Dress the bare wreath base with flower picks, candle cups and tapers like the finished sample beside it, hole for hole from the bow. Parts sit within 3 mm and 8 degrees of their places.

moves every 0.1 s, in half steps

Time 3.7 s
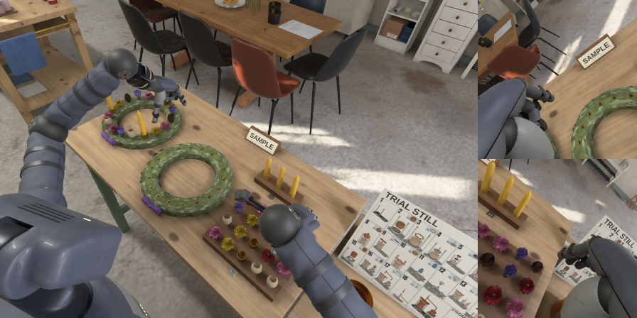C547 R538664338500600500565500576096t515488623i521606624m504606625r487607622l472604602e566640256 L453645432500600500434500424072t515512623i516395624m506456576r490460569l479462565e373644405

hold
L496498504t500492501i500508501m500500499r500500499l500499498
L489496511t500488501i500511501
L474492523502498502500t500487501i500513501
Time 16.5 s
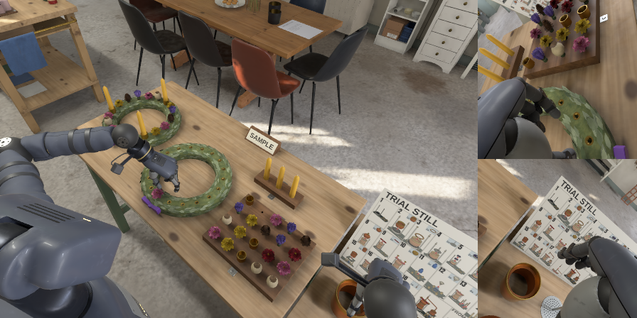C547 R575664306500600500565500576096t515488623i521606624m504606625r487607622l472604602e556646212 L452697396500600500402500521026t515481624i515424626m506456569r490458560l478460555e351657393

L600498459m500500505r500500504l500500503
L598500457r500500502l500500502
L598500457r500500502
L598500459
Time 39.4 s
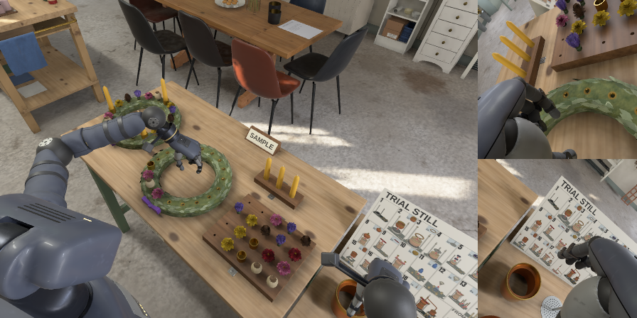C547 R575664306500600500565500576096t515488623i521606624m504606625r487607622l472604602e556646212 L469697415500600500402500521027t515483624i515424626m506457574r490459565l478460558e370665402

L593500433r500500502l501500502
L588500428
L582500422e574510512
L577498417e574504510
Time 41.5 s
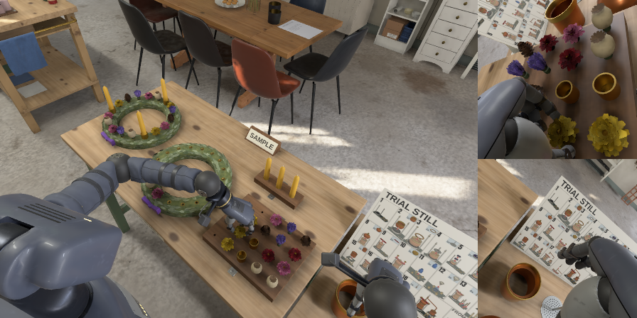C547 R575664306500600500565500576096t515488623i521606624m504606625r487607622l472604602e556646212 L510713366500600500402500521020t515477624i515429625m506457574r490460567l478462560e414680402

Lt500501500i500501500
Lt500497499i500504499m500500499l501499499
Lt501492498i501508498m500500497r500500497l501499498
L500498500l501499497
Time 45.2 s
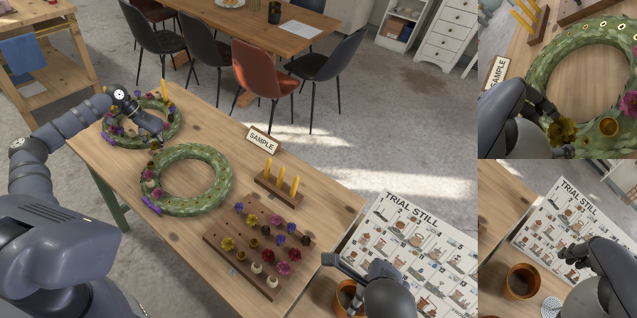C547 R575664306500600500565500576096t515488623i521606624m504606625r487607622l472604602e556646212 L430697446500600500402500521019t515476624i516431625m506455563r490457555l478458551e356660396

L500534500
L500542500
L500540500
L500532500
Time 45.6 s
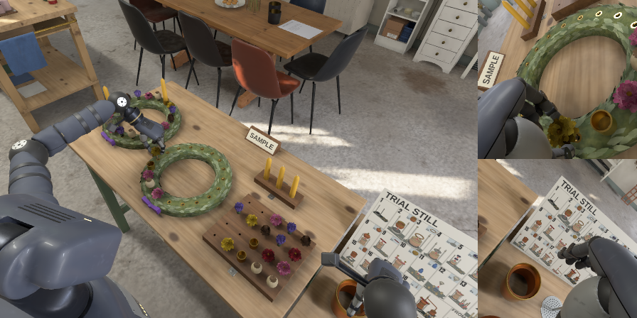C547 R575664306500600500565500576096t515488623i521606624m504606625r487607622l472604602e556646212 L430705446500600500402500521019t515476624i516431625m506455563r490457555l478458551e355661395

L502528498
L500526498
L500522500
L500518502
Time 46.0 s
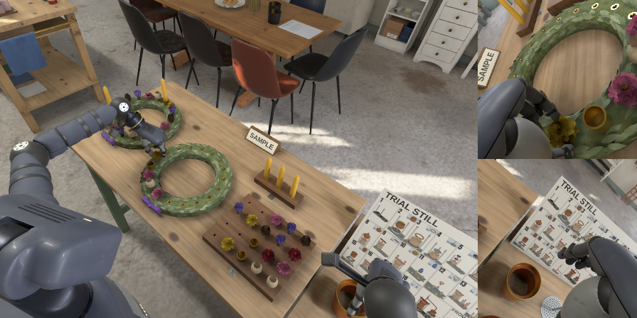C547 R575664306500600500565500576096t515488623i521606624m504606625r487607622l472604602e556646212 L430711446500600500402500521019t515476624i516431625m506455563r490457555l478458551e355663395

L500510500
hold
hold
hold
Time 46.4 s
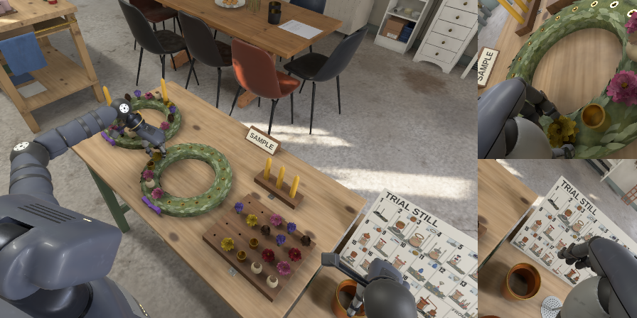C547 R575664306500600500565500576096t515488623i521606624m504606625r487607622l472604602e556646212 L430711446500600500402500521019t515476624i516431625m506455563r490457555l478458551e355663395

Lt500496499i500504499
L500496500t501500500i500501500
L500488500t500502500i500498500e498488500
L502476500t500503500i500497500
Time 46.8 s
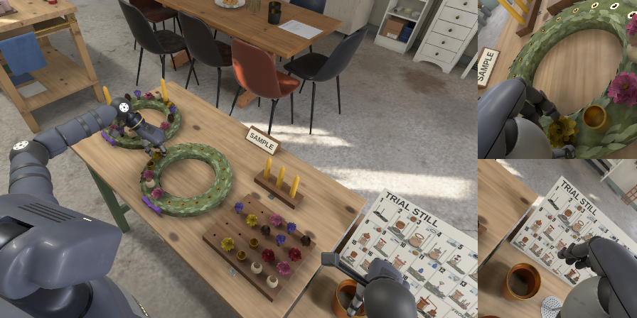C547 R575664306500600500565500576096t515488623i521606624m504606625r487607622l472604602e556646212 L430710446500600500402500521021t516478624i515429625m506455563r490457555l478458551e355662395

L508456495t499504500i500496500
L517442486t500503500i500496500m500500501r500501501l500500501
L543444467t500503500i500497500m500501505r500502504l500501504
L568458446t500501500i500499500m500502507l500501503
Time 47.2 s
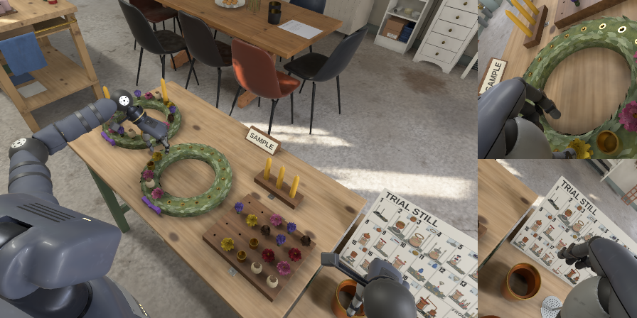C547 R575664306500600500565500576096t515488623i521606624m504606625r487607622l472604602e556646212 L434700442500600500402500521027t515481624i515425625m506455564r490458557l478459552e356660396

L583478434m500502508r500501506l501502505
L585490432m500500506l501501502
L587498432m500500504
L585500432r500500502l500500502
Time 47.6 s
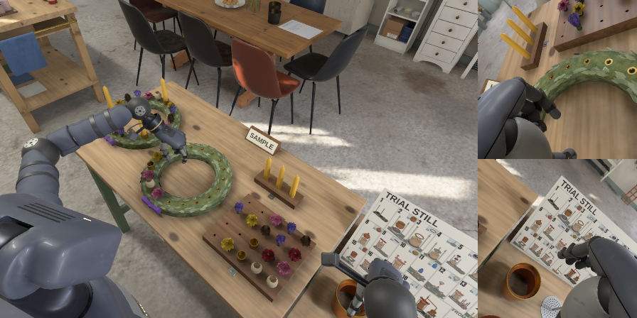C547 R575664306500600500565500576096t515488623i521606624m504606625r487607622l472604602e556646212 L455697427500600500402500521026t515482624i515425625m506457573r490459563l478460556e362663399

L585500432m500500501r500500502e546512519
L587500432m500500501r500500502e553510520
L587498432r500500502l501500502
L587500432
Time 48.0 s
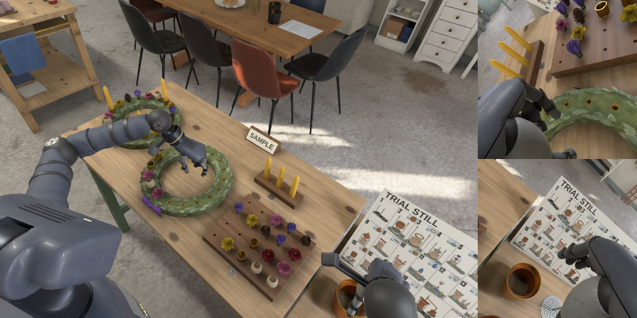C547 R575664306500600500566500576096t515488623i521606624m504606625r487607622l472604602e556646212 L473697412500600500402500521026t515482624i515425625m506457574r490459565l478460559e373666403

L585500432r500501501
L585500432
L585500432
L587500432
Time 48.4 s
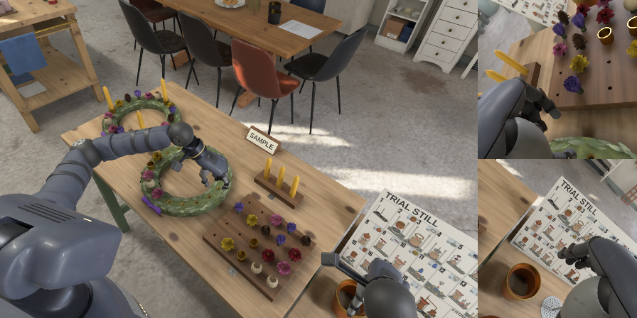C547 R575664306500600500565500576096t515488623i521606624m504606625r487607622l472604602e556646212 L489697400499600500402500521026t515482624i515425625m506457574r490460566l479460559e390669406

L587498432
L585500432
L585500432e590498492
L585502432
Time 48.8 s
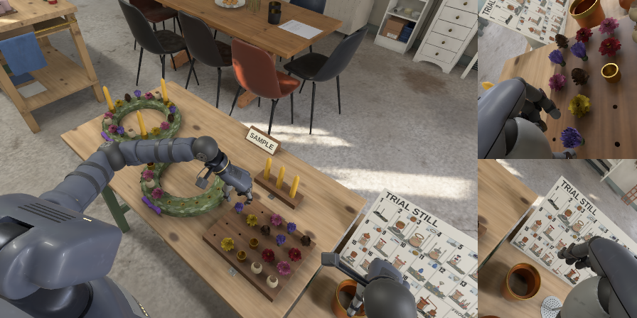C547 R575664306500600500565500576096t515488623i521606624m504606625r487607622l472604602e556646212 L510697383499600500402499521026t515482624i515425625m506457574r490460566l479460559e410670405

L585502434
L583508434
L578522439
L566536446
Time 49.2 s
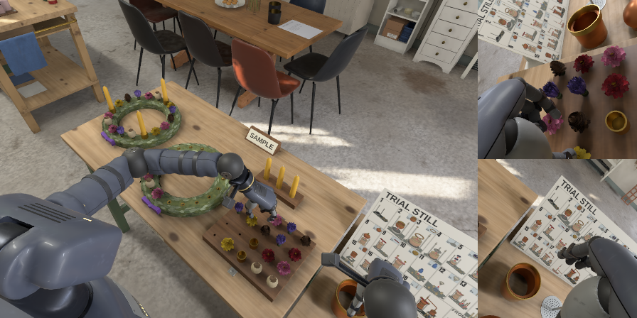C547 R576664305500600500566500576096t515488623i521606624m504606625r487607622l472604602e556646212 L528700370499600500402499521026t515482624i515425625m506457574r490460566l479460559e429671400

L539550467
L511552489t500497500i500503500
L498542500i500504500
L498526504i500502500
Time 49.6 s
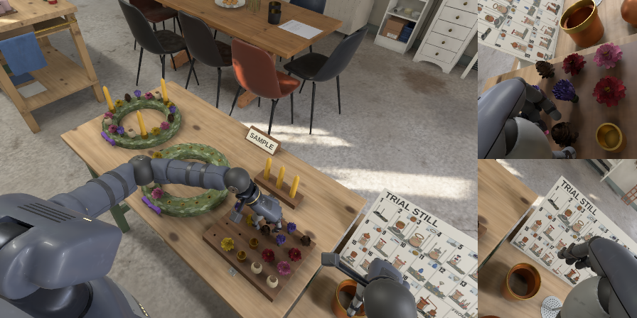C547 R575664306500600500565500576096t515488623i521606624m504606625r487607622l472604602e556646212 L531709367500600500402500521023t515480624i515427625m506457574r490460566l479460559e433676397

L498514502t500497500i500503500
Lt500493499i500507499m500500497r500499498l500500498
Lt500499500i500502500m500499500r500499500l500501500
L500500500t500502500i500498500m500500501r500500501
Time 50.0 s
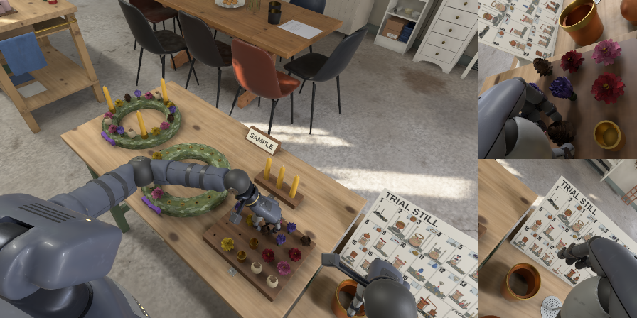C547 R576664306500600500565500576096t515488623i521606624m504606625r487607622l472604602e556646212 L531711367500600500402500521018t515476624i515431625m506456573r490459565l478461559e432677396

Lt500503501i500496500
hold
Lt500496500i500504500
Lt500494500i500504500
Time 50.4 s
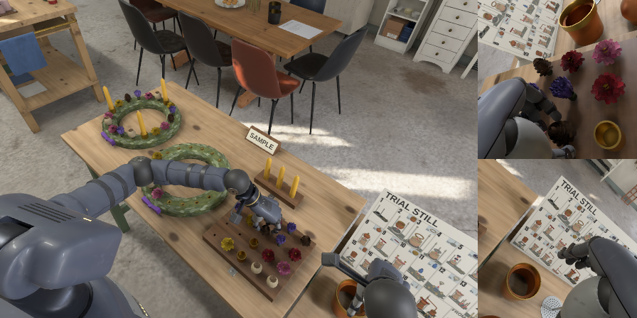C547 R576664306500600500565500576096t515488623i521606624m504606625r487607622l472604602e556646212 L531711367500600500402500521019t515477624i515430625m506457574r490460566l478461559e432677396

Li500504500
Lt500496500i500504500
Lt500498499m500500499r500500499
Lt500494498i500508498m500500497r500500497l501499498
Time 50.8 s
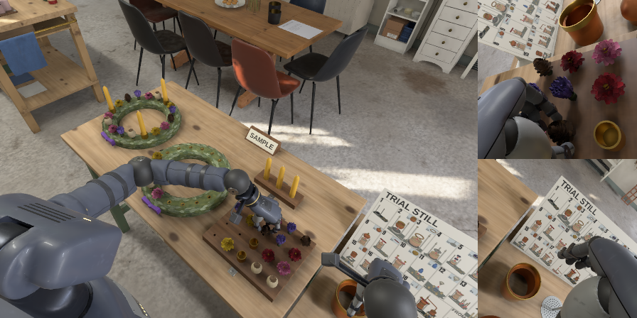C547 R575664306500600500565500576096t515488623i521606624m504606625r487607622l472604602e556646212 L531711367500600500402500521016t515474624i515431626m506457574r490460566l478461559e432677396

L500494500t501492498i501508498l501499497
L500484500t500491498i501509498m500500497r500500497
L500470500i501508498m500500497r500500497l501500498
L500456500m500500497r500500497l501500498
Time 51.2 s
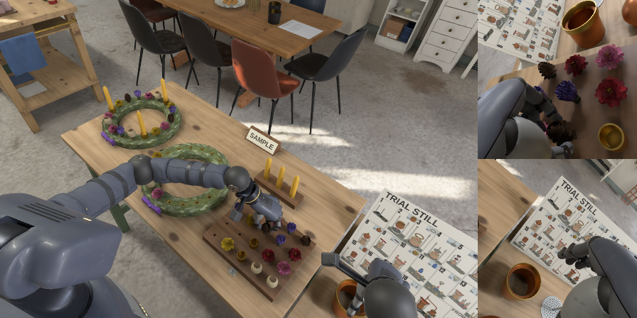C547 R575664306500600500565500576096t515488623i521606624m504606625r487607622l472604602e556646212 L531707368500600500402500521015t515474624i515433625m507457570r490460562l479461556e433676397

L494438505m500500497r500500497l500500498e503464512
L484422516e492454519
L465424532m500500497r500499497l500500498
L443442551
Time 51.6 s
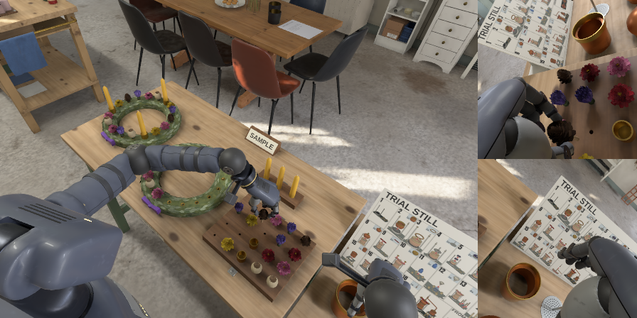C547 R576664305500600500565500576096t515488623i521606624m504606625r487607622l472604602e556646212 L526692372500600500402500521015t515474624i515433625m507457566r490460559l479460553e431667400

L429464566m500500497r500499497l500499498
L422482575500500500500
L420496575
L422500575m500499498r500499499l500499499
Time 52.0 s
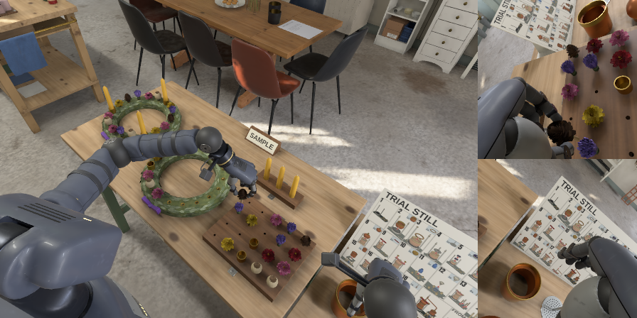C547 R575664306500600500565500576096t515488623i521606624m504606625r487607622l472604602e556646212 L509688388500600500402500521015t515474624i515433625m507457564r490459557l478459552e414667406

L422500575
L422500575
L420502575m500499500r499498499
L420500575e424488501
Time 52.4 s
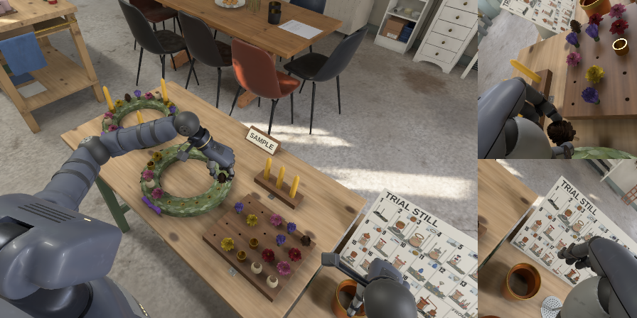C547 R575664306500600500565500576096t515488623i521606624m504606625r487607622l472604602e556646212 L494688402500600500402500521015t515474624i515433625m507455563r490458556l478459551e397667407

L422500575
L422500575
L422500573
L422500575
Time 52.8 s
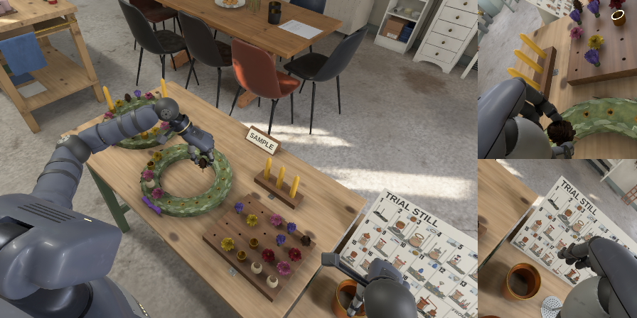C547 R575664306500600500565500576096t515488623i521606624m504606625r487607622l472604602e556646212 L475688419500600500402500521015t515474624i515433625m507455563r489457556l478459551e382665406

L422500575
L420500575
L420500575
L422500575e467482492
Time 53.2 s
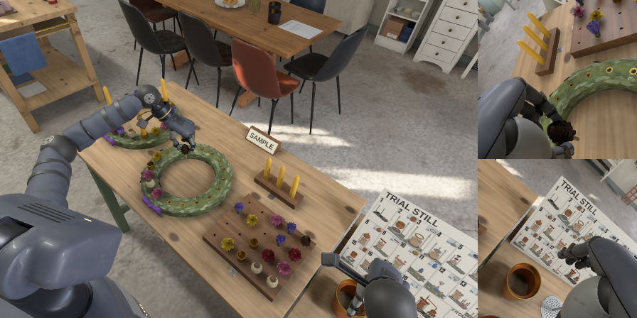C547 R575664306500600500565500576096t515488623i521606624m504606625r487607622l472604602e556646212 L458688435500600500402500521015t515474624i515433625m507455563r489457556l478459551e373663403

L422502573e475484495
L422504573
L429512568
L440518559
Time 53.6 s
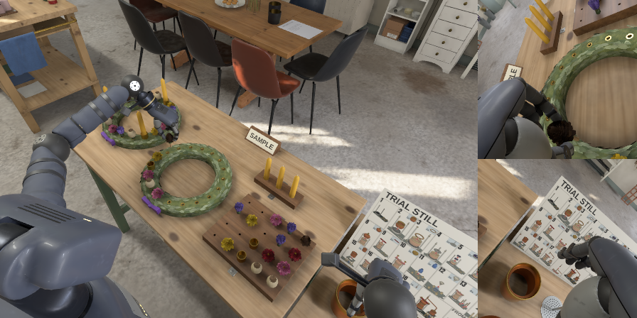C547 R575664306500600500565500576096t515488623i521606624m504606625r487607622l472604602e556646212 L444690449501600500402501521015t515474624i515433625m507455563r489457556l478459551e369661402

L455524543
L474524523
L489518509
hold
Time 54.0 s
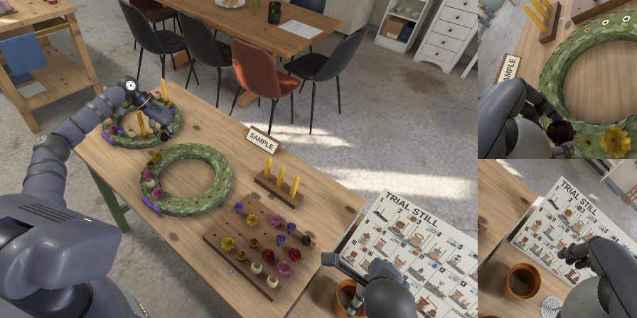C547 R575664306500600500565500576096t515488623i521606624m504606625r487607622l472604602e556646212 L437694455500600500402500521015t515474624i515433625m507455563r489457556l478459551e369662402

hold
hold
L502508500
L502520500
L500534498
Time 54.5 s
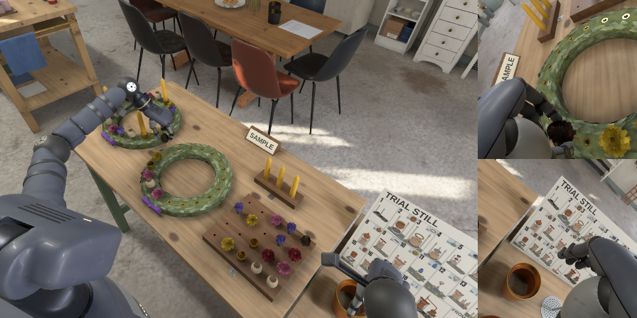C547 R575664306500600500565500576096t515488623i521606624m504606625r487607622l472604602e556646212 L438696455500600500402500521015t515474624i515433625m507455563r489457556l478459551e369663402

L500542498
L500540500
L500532500
L500526500
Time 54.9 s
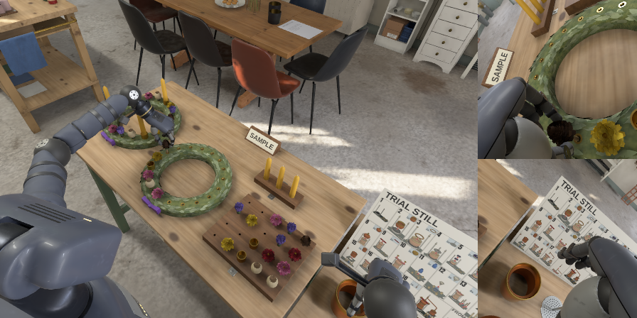C547 R575664306500600500565500576096t515488623i521606624m504606625r487607622l472604602e556646212 L437705455500600500402500521015t515474624i515433625m507455563r489457556l478459551e368665401

L500524500
L500522500
L500518500
L500510500
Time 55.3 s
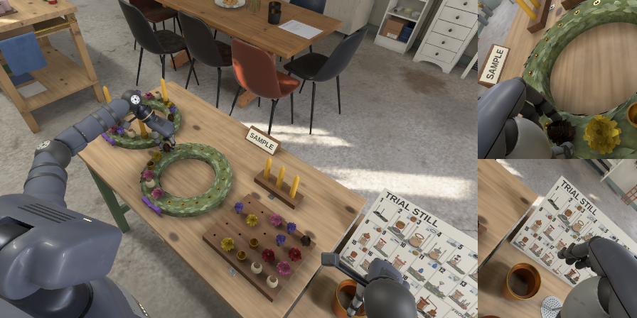C547 R575664306500600500565500576096t515488623i521606624m504606625r487607622l472604602e556646212 L437709455500600500402500521015t515474624i515433625m507455563r489457556l478459551e368667401

hold
hold
Lt500493499i501506499
L500496500t500498500i500502500
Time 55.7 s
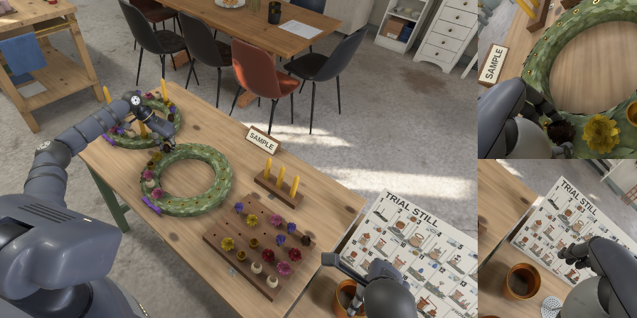C547 R575664306500600500565500576096t515488623i521606624m504606625r487607622l472604602e556646212 L438710455500600500402500521016t515474624i515432625m507455563r489457556l478459551e368667401

L500486500t500501500i500499500
L502474498t500502500i500498500
L507456493t500503500i500497500e496478502
L516442484t500504500i500496500e498476504
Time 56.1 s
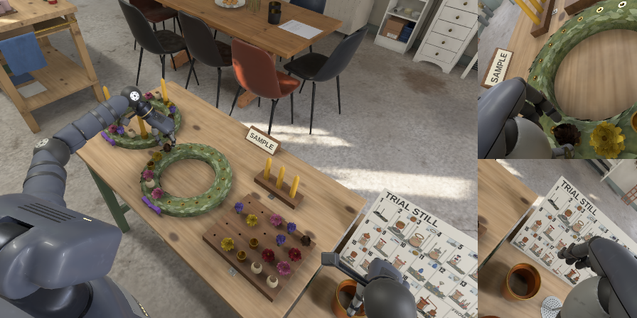C547 R575664306500600500565500576096t515488623i521606624m504606625r487607622l472604602e556646212 L438704454500600500402500521019t515476624i515430625m507455563r489457556l478459551e368665401

L540450459t500505500i500495500m500501505r500502504l500500503
L565470436t500503500i500497500m500502507r500501503l500501503
L580486425t500502500m500502507r500502507l501502506
L582494422m500500506r500501504l501501503
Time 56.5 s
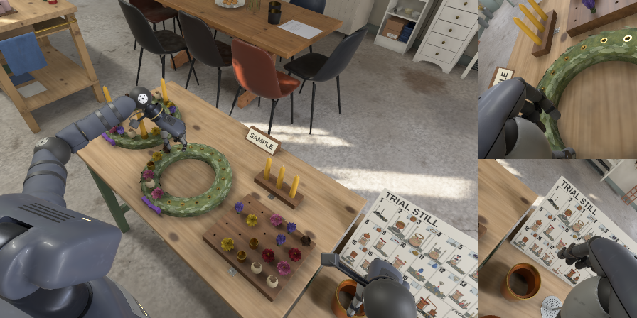C547 R575664306500600500565500576096t515488623i521606624m504606625r487607622l472604602e556646212 L452697441500600500402500521024t515481624i515426625m507457570r490459561l478460556e369664402

L582500422m500500504r500500504l500500503
L582500422m500500503r500500502l500500502
L580500423r500500502e535506510
L580500423r500500502
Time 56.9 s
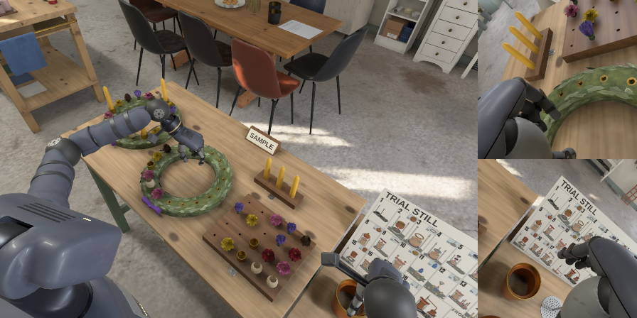C547 R575664306500600500565500576096t515488623i521606624m504606625r487607622l472604602e556646212 L470697424500600500402500521025t515481624i515426625m507457574r490459564l478460558e375666403

L582500422r500500502l501500501
L582500420r500501501
L580500423r500501501
L580500423
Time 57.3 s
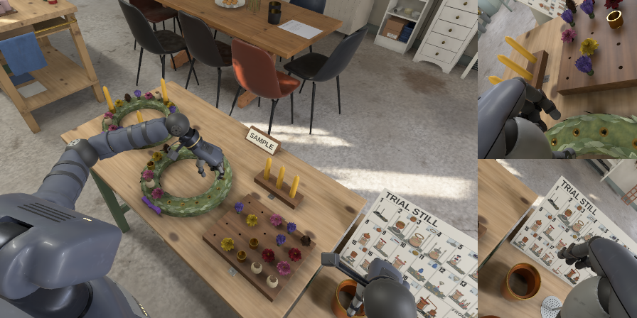C547 R575664306500600500565500576096t515488623i521606624m504606625r487607622l472604602e556646212 L487697408500600500402500521025t515481624i515426625m507457574r490460566l479460559e387669406

L580502423
L580502423e577504501
L578512425
L571522432
